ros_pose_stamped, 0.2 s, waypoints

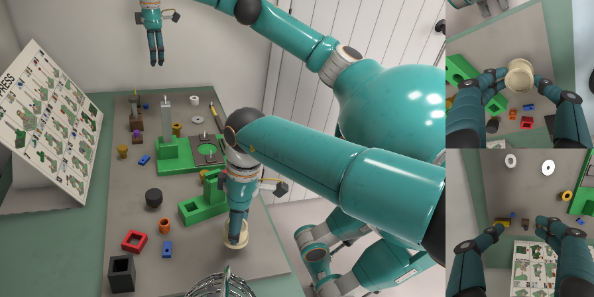R 615 -438 207, 0 1 -100, -15 99 1, 51, tips 0 -35 146, 12 34 147, -12 34 147. L 473 149 84, -1 0 -100, 35 94 0, 39, tips 0 29 145, 12 -27 146, -12 -27 147. Base. Camera 603 552 599, -17 -78 -61, -98 18 5
right_pose: {position: {x: 0.6147, y: -0.4382, z: 0.2072}, orientation: {x: 0.075, y: -0.997, z: -0.003, w: 0.001}}
right_gripper: {position: 0.0514}
right_thumb: {thumb_x: 0.0000, thumb_y: -0.0348, thumb_z: 0.1457}
right_index: {index_x: 0.0115, index_y: 0.0338, index_z: 0.1466}
right_middle: {middle_x: -0.0115, middle_y: 0.0338, middle_z: 0.1466}
left_pose: {position: {x: 0.4734, y: 0.1488, z: 0.0835}, orientation: {x: -0.176, y: -0.984, z: 0.002, w: 0.003}}
left_gripper: {position: 0.0387}
left_thumb: {thumb_x: 0.0000, thumb_y: 0.0286, thumb_z: 0.1451}
left_index: {index_x: 0.0115, index_y: -0.0271, index_z: 0.1465}
left_middle: {middle_x: -0.0115, middle_y: -0.0272, middle_z: 0.1465}
base: {forward: 0.0000, left: 0.0000, turn_left: 0.000}

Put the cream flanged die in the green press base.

right_pose: {position: {x: 0.6145, y: -0.4384, z: 0.2072}, orientation: {x: 0.075, y: -0.997, z: -0.003, w: 0.001}}
right_gripper: {position: 0.0517}
right_thumb: {thumb_x: 0.0000, thumb_y: -0.0351, thumb_z: 0.1457}
right_index: {index_x: 0.0115, index_y: 0.0340, index_z: 0.1467}
right_middle: {middle_x: -0.0115, middle_y: 0.0340, middle_z: 0.1467}
left_pose: {position: {x: 0.4583, y: 0.1179, z: 0.1191}, orientation: {x: -0.196, y: -0.981, z: 0.002, w: 0.003}}
left_gripper: {position: 0.0239}
left_thumb: {thumb_x: 0.0000, thumb_y: 0.0115, thumb_z: 0.1399}
left_index: {index_x: 0.0115, index_y: -0.0132, index_z: 0.1426}
left_middle: {middle_x: -0.0115, middle_y: -0.0133, middle_z: 0.1426}
